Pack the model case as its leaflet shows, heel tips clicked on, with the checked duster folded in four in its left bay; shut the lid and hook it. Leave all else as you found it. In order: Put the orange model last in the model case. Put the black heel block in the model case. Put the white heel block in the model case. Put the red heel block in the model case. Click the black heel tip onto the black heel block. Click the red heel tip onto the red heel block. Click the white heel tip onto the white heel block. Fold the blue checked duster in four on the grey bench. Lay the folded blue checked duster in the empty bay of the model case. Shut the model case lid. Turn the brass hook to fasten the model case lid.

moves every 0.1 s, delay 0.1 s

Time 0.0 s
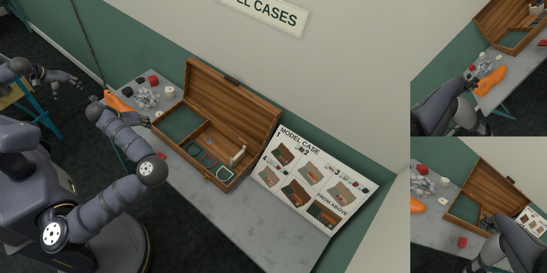C554 R425719417500600500580500560096t515488623i521606624m504606625r487607622l472604602e461673342 L338719471500600500420500440096t515512623i521394624m504394625r487393622l472396602e250688420

hold
L506502497500504500500
L514505493500510500500
L521507489500515500500
L525508487500518500500
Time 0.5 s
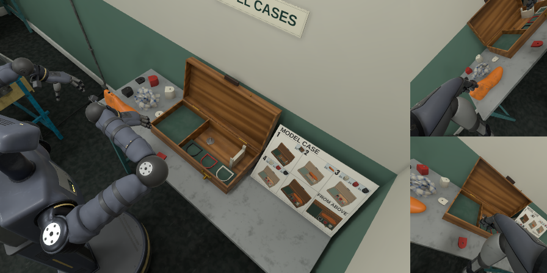C554 R425719416500600500580500560096t515488623i521606624m504606625r487607622l472604602e461673342 L342720469500600500414500448096t515512623i521394624m504394625r487393622l472396602e251688423

L527509486500519500500
L527509486500519500500
L527509486500518500500
L527509486500518500500
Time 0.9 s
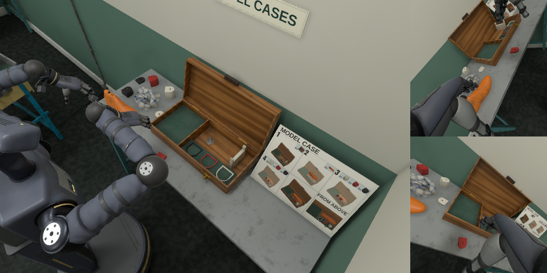C554 R425719417500600500580500560096t515488623i521606624m504606625r487607622l472604602e461673342 L354724464500600500403500474096t515512623i521394624m504394625r487393622l472396602e255691434

L526509486500519500500
L526509487500519499500
L527509487500519499500
L527509486500519500500
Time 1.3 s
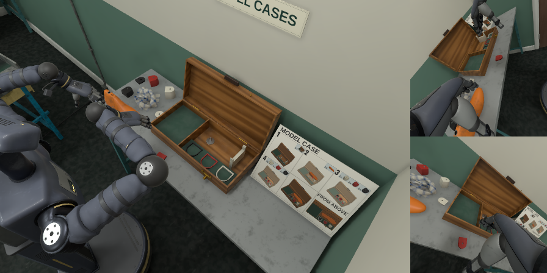C554 R425719417500600500580500560096t515488623i521606624m504606625r487607622l472604602e461673342 L365728458500600500400500502096t515512623i521394624m504394625r487393622l472396602e263694446

L527509486500519500500
L527509487500518500500
L526509486500518500500
L526509486500519500500
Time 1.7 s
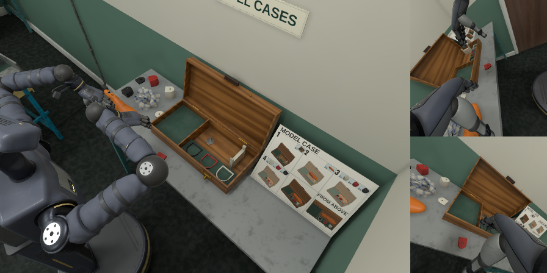C554 R425719417500600500580500560096t515488623i521606624m504606625r487607622l472604602e461673342 L377732452500600500404500530096t515512623i521394624m504394625r487393622l472396602e276700460

L526509486500519500500
L527508486500518500500
L527509486500518500500
L527509486500519499500e542514514
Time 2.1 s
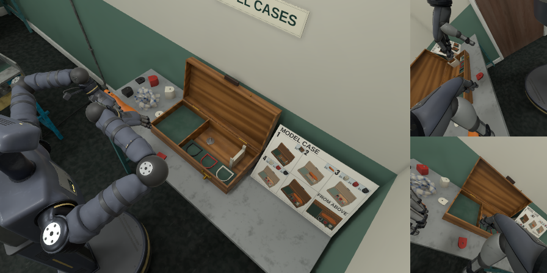C554 R425719417500600500580500560096t515488623i521606624m504606625r487607622l472604602e461673343 L388736446499600500417499555096t515512623i521394624m504394625r487393622l472396602e292708470

L526509487500519499500e542512511
L526509487500519500500e544513509
L526509486500518500500e542513507
L526508486500518500500
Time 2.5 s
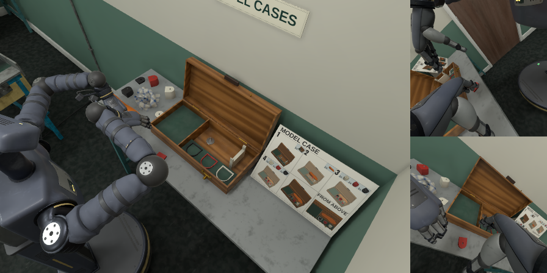C554 R425719417500600500580500560096t515488623i521606624m504606625r487607622l472604602e461673343 L400740441500600500436500577096t515512623i521394624m504394625r487393622l472396602e311714475

L523507488500516500500
L519506490500513500500
L512504493500509499500
hold
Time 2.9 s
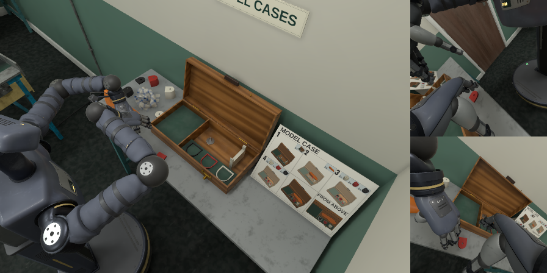C554 R425719417500600500580500560096t515488623i521606624m504606625r487607622l472604602e461673342 L409743436500600500454500589096t515512623i521394624m504394625r487393622l472396602e327718476

L501500500
hold
L500500500
hold
R499501499500500502500
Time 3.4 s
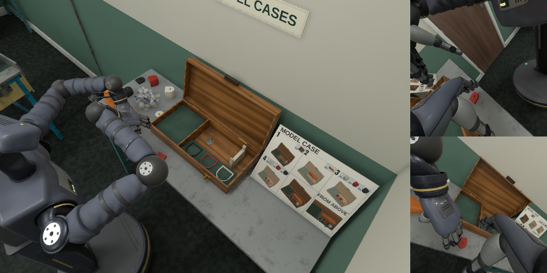C554 R425719417500600500580500560096t515488623i521606624m504606625r487607622l472604602e461673342 L410743436500600500456500590096t515512623i521394624m504394625r487393622l472396602e329719476

R496503497499500504500e502500497
R494504496499501507500e502499496
R491505495499501510500e503500494
R488507493499501513500e504502493
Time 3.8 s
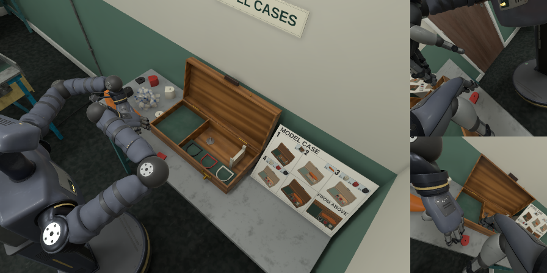C554 R424720416494600499580505559096t515488623i521606624m504606625r487607622l472604602e461674342 L410743436500600500455500590096t515512623i521394624m504394625r487393622l472396602e329719476

R485507491498502516500e505501491
R482506490498503519500e506501489
R479504489498504522500e507502487
R477501488497505525500e508503485
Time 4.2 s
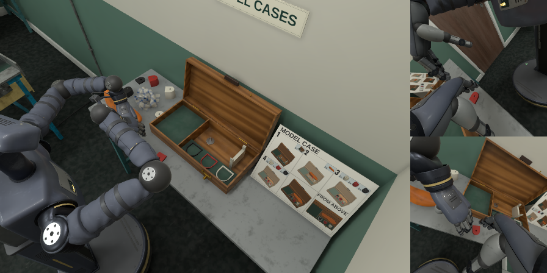C554 R416723412471596497579525557096t515488623i521606624m504606625r487607622l472604602e464674338 L410743436500600500455500589096t515512623i521394624m504394625r487393622l472396602e329719476

R474498488497507528500e508504485
R472493490497510531500e508504483
R471486491497513534500e508504481
R472479494497515537500e509506479
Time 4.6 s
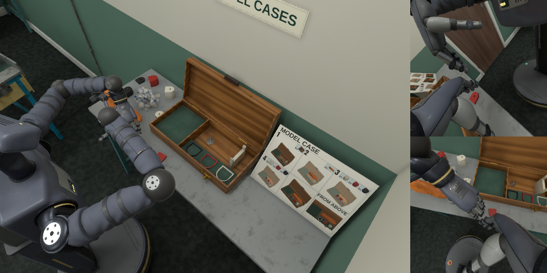C554 R404722407435576499567558547096t515488623i521606624m504606625r487607622l472604602e467675331 L410743436500600500455500589096t515512623i521394624m504394625r487393622l472396602e329719476

R475472497496518539500e509506478
R481465500494521541500e508506477
R488459503493523543500e508508475
R498455507492524545500e507508474
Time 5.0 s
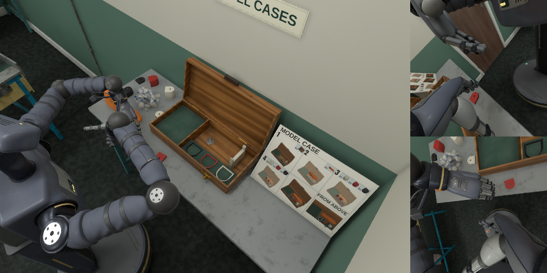C554 R392708406406530517534590528096t515488623i521606624m504606625r487607622l472604602e470677322 L410743436500600500455500589096t515512623i521394624m504394625r487393622l472396602e329719476

R509452511491526546500e506507473
R521452514489528546500e505508473
R533455515487528547500e505510473
R545461515486529548500e504511473
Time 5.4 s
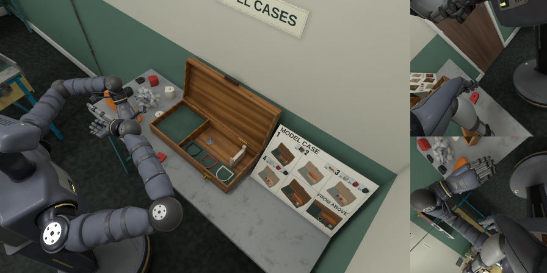C554 R395686412419474553477597512096t515488623i521606624m504606625r487607622l472604602e473680311 L410743436500600500455500589096t515512623i521394624m504394625r487393622l472396602e329719476

R556470514485530547500e502509473
R564480511484529547500e501509472
R569490506484529547500e500509473
R573503500483529548500e499510472
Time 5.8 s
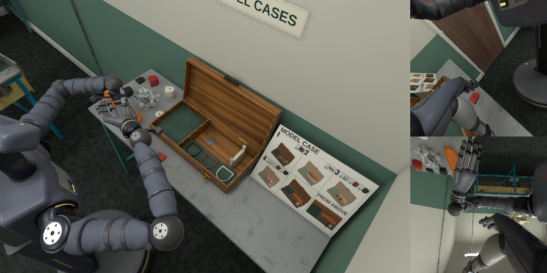C554 R420672420479453586424563516096t515488623i521606624m504606625r487607622l472604602e474684299 L410743436500600500455500589096t515512623i521394624m504394625r487393622l472396602e329719476

R575515492482530551500
R574525482481530554500
R568533473482530555500
R558539465484529554500e492509468
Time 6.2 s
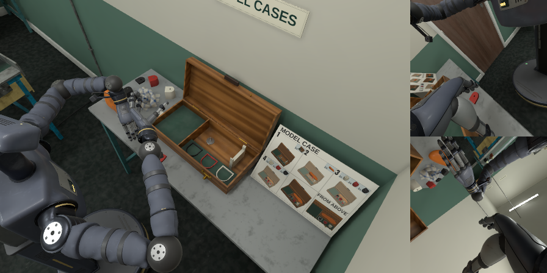C554 R455678417544489589411504545096t515488623i521606624m504606625r487607622l472604602e473687286 L410743436500600500455500589096t515512623i521394624m504394625r487393622l472396602e329719476

R547543461486528551500
R536545458487527548500
R525544457488526545500
R515542458489525541500
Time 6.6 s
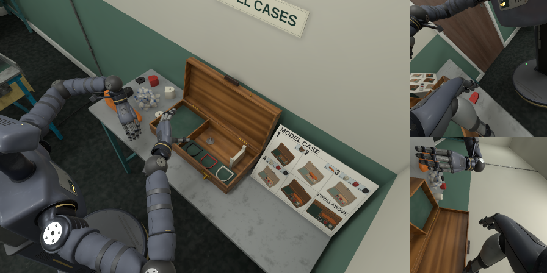C554 R477699400562550561452462579096t515488623i521606624m504606625r487607622l472604602e469691273 L410743436500600500455500589096t515512623i521394624m504394625r487393622l472396602e329719476

R507538460490522537500
R501533463491520533500
R497528466492518529500
R495523471493516525500
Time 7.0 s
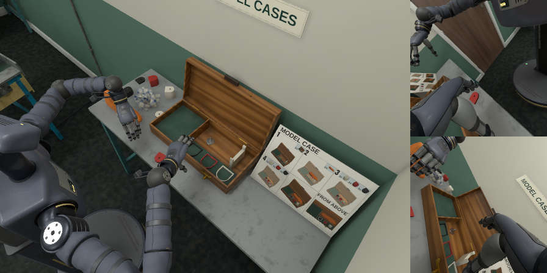C554 R480717381537587533505463593096t515488623i521606624m504606625r487607622l472604602e465695263 L410743436500600500455500589096t515512623i521394624m504394625r487393622l472396602e329719476

R494519476494513520500
R493515481495510516500
R494510485496507512500e495498494
R496506491497505507500
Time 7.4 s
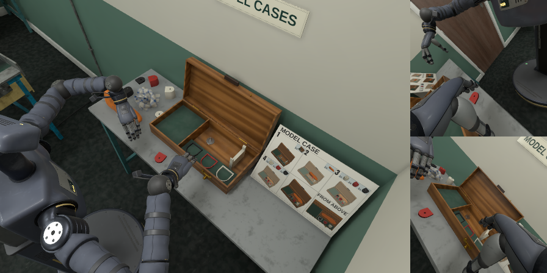C554 R477726370513597519533477591096t515488623i521606624m504606625r487607622l472604602e462697258 L410743436500600500455500589096t515512623i521394624m504394625r487393622l472396602e329719476

R498502496498503503500
hold
R500500500
hold
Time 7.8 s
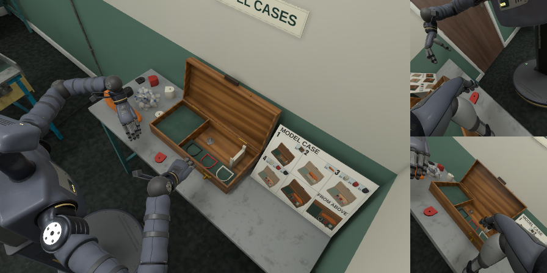C554 R475728367507598516539483590096t515488623i521606624m504606625r487607622l472604602e461696257 L410743436500600500455500589096t515512623i521394624m504394625r487393622l472396602e329719476

hold
B503500497
B513500489
B528499476
R504502501 B543499464
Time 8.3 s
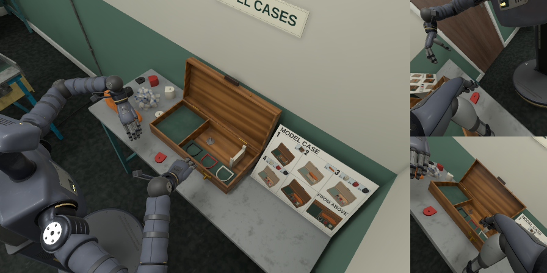C554 R477728366508598516540482590096t515488623i521606624m504606625r487607622l472604602e462696257 L412743436501600500456500590096t515512623i521394624m504394625r487393622l472396602e332719478

L505502501 B553498457
B557498454
R500500499 L501500499 B555498454
B549498460
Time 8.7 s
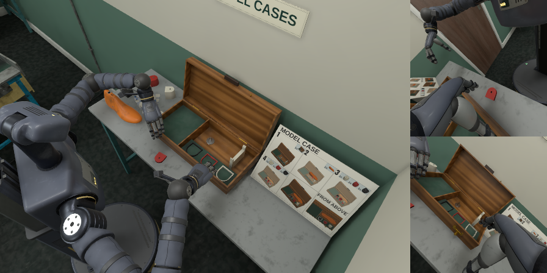C554 R498728362509599515551483584096t515488623i521606624m504606625r487607622l472604602e469696255 L442743439500600500468500595096t515512623i521394624m504394625r487393622l472396602e367719490

B538499468
L498499500 B523499481
R497498501 L496499501500500500500 B509500495
L495498500 B501500513
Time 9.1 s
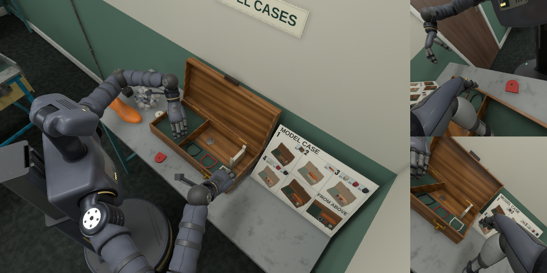C554 R514729357510599514559483579096t515488623i521606624m504606625r487607622l472604602e474696253 L466744439500600500477500597096t515512623i521394624m504394625r487393622l472396602e396719496

B499500533
L499500501 B499500550
R502501503 B500500559
B500500559
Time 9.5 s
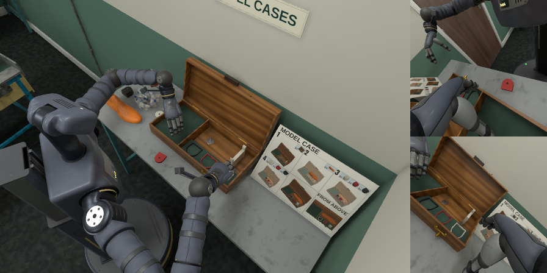C554 R513728367510598515552482583096t515488623i521606624m504606625r487607622l472604602e482696261 L458743445500600500469500595096t515512623i521394624m504394625r487393622l472396602e384719497

R499499501500499500500 L499499500 B500500550
R499499499 B500500535
R500500498 B500500516
R502501497 L502500498
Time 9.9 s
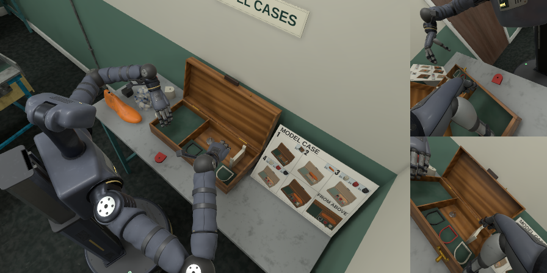C554 R510728388507598516538483591096t515488623i521606624m504606625r487607622l472604602e496696278 L444743456500600500455500589096t515512623i521394624m504394625r487393622l472396602e363719496

hold
R500500499500501500500
hold
R499499501500500500500
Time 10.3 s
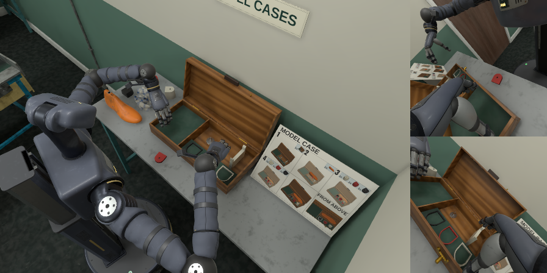C554 R510728388507598516538483591096t515488623i521606624m504606625r487607622l472604602e496696278 L444743456500600500455500589096t515512623i521394624m504394625r487393622l472396602e363719496

hold
L500500500
hold
hold
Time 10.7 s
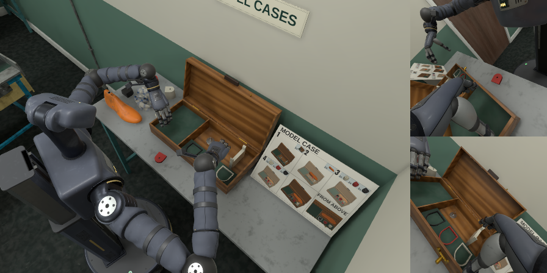C554 R510728388507598516538483591096t515488623i521606624m504606625r487607622l472604602e496696278 L444743456500600500455500589096t515512623i521394624m504394625r487393622l472396602e363719496

L487500509500506500500t500497501i500503501m500503500r500503500l500502501
L474501518500513500500t500496501i500505501m500505500r500505500l500503502
L466502524500517500500t500495501m500505500r500505500
L463502526500518500500t500495500i500506500m500505500r500505500
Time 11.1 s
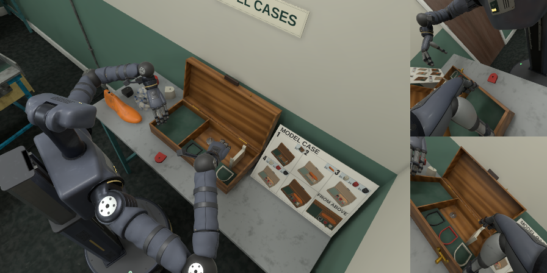C554 R510728388507598516538483591096t515488623i521606624m504606625r487607622l472604602e496696278 L438743460500600500463500593096t515510624i521397625m504396625r488396622l472397603e359719496

L462502527500519500500t500495500m500505500r500505500l500503502
L462502527500519501500t500493501i500503500m500502500l500504502
L462501527500519501500t500476501i500512501m500507500
L462502526500519501500t499500500i500501500m500501500
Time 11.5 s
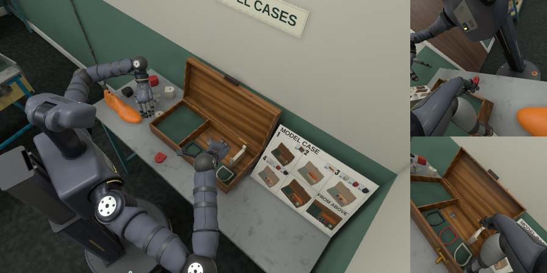C554 R510728388507598516538483591096t515488623i521606624m504606625r487607622l472604602e496696278 L422744471501600500490500599085t515503624i521403625m504402625r488402622l472401605e349718495

L462502527501519501500t500506499i500498500e480493497
L463501526501519500500m500498500e482491497
L467501523500517500500e484491497
L472501520500514501500e487485498
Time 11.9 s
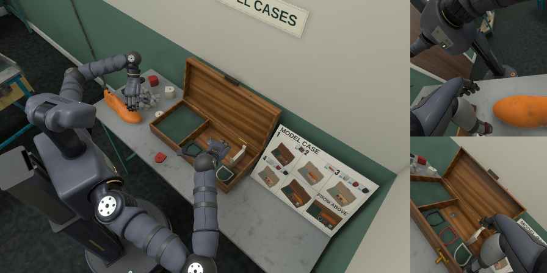C554 R510728388507598516538483591096t515488623i521606624m504606625r487607622l472604602e496696278 L406745482501600500518500598082t515501625i521405626m504404625r488403622l472402606e340715494

L476501518501513501500e486476498
L478501516501512501500e486473498
Re499498500 L479501515500510500500e488474496
Re499499500 L480501514500510500500e490476496
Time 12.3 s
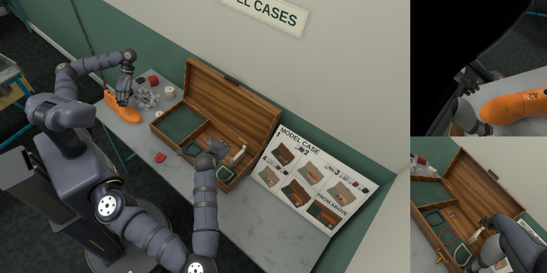C554 R510728388507598516538483591096t515488623i521606624m504606625r487607622l472604602e496695278 L395745490500600500538500593084t515503624i521404626m504404625r488403622l472402606e334706493

L479501514500510501500e491478495
Re501502500 L479502515500510501500e492479495
L478503515500511500500e491481494
L478504515501511500500e491485494
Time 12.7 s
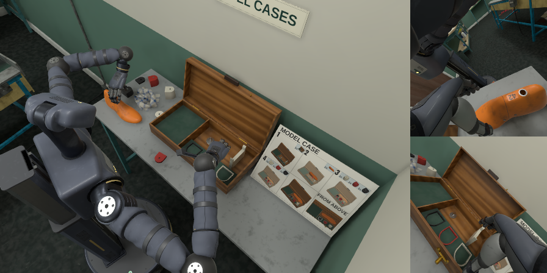C554 R510728388507598516538483591096t515488623i521606624m504606625r487607622l472604602e496695278 L386746496500600499551500586084t515503624i521404626m504404625r488403622l472402606e329697491

L480510513501509501500e493493496
L484517511500508501500
L490514507
hold
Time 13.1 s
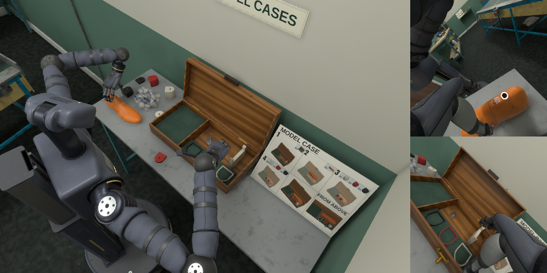C554 R510728388507598516538483591096t515488623i521606624m504606625r487607622l472604602e496696278 L378750502500600500563500578084t515503624i521404626m504404625r488403622l472402606e326694489

L500500500
hold
hold
hold
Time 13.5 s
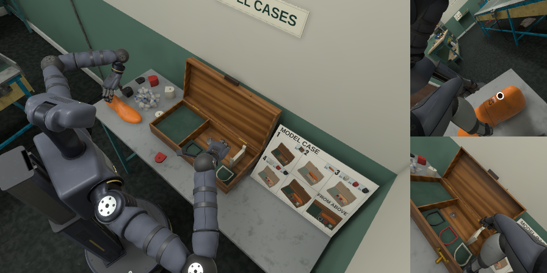C554 R510728388507598516538483591096t515488623i521606624m504606625r487607622l472604602e496696278 L377752502500600500564500577084t515503624i521404626m504404625r488403622l472402606e326694489

L500508500500501500500t500495500i500504500m500505500r500505500l501502501
L500516500e500507501
L500522500t500495500m500505500r500505500l500502501e502510502
L500525500t500495500i500502500m500502500l500504502e502509502
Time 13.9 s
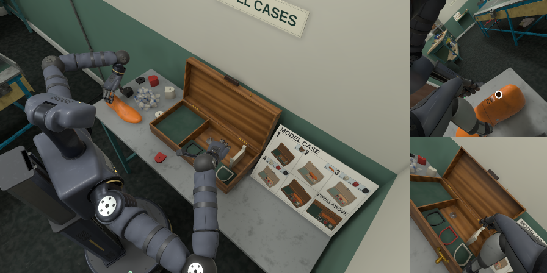C554 R510728388507598516538483591096t515488623i521606624m504606625r487607622l472604602e496696278 L377755502500600500564500577077t515499624i521407626m504407625r488406622l472404606e326695489

L500524500t501480500i500510501m500505500e503507502
L500522500t500495500i500502500m500502500r500501500e502508502
L500519500t500505500m500499500e504505502
L500515500i500496499m500498500e501503501
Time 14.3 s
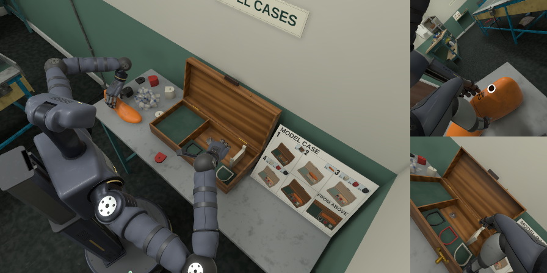C554 R510728388507598516538483591096t515488623i521606624m504606625r487607622l472604602e496696278 L377765503500600500564500577058t516486625i521414626m504412625r488409622l472408608e327699490

L500508500
hold
hold
hold
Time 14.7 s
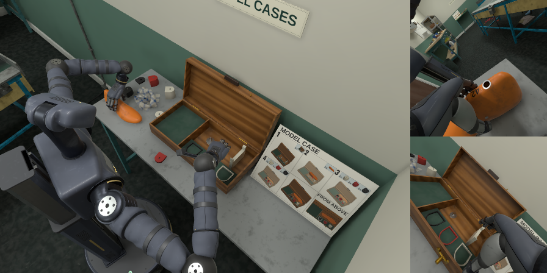C554 R510728388507598516538483591096t515488623i521606624m504606625r487607622l472604602e496696278 L377770502500600500564500577072t515496625i521410625m504410625r488409622l472408608e328700490

R497496506500504505500t500505501i500495501m500495500r500495500l500497502 Lt500496500i500505500m500505500r500505500l500507501
R493492513501508510500
R491489518501510513500t500505501i500494501m500495500r500495500l500497502 Li500505500m500505500r500505500l500506500
R490489519501511514500t500505500i500495500m500495500r500495500l500496502 Lt500497500i500505500m500505500r500505500l500505500
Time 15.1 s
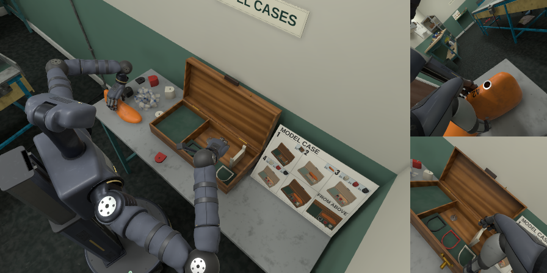C554 R508726391499599516547486587094t515493624i521601625m504602625r488602622l472602604e498695281 L377769502500600500564500577064t515493625i521414625m504414625r488413622l472415609e328700490

R489488519502511514500m500495500r500495500 Lt500497500i500505500m499500500r500501500l500505500
R489488518502511514500t500514502i500494501l500497501 Lt500497500i500505500m500499500r500499500l500506500
R490489518501511515500t500501500i500499500l501500500 Lt499497500i500501500l500505500
R490489519501511515500i500501500l500499500 Lt499500500m500501500r500501500l500499500
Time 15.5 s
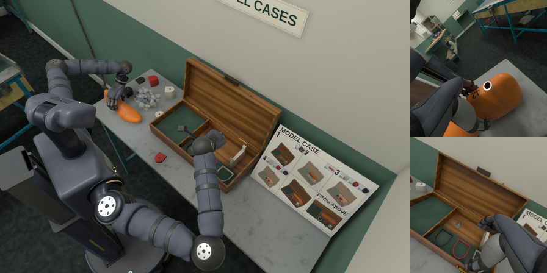C554 R502721399481596520562496578079t515502625i521594626m504597625r488597622l472598606e502691290 L377769502500600500564500577060t515491625i521418625m504414625r488414622l472421609e328700490

R490489519502511514500l500499501e505489518 Lt501480498i500510499m500506499r500503500l500498500
R489489518502511514500l500499500 Lt503461491i499521497m500512498r500505500
R489489517501511515500l500499500 Lt505448482i499529494m500515497r500507499
R489489518501511515500l500501500 Li499529493r500508499
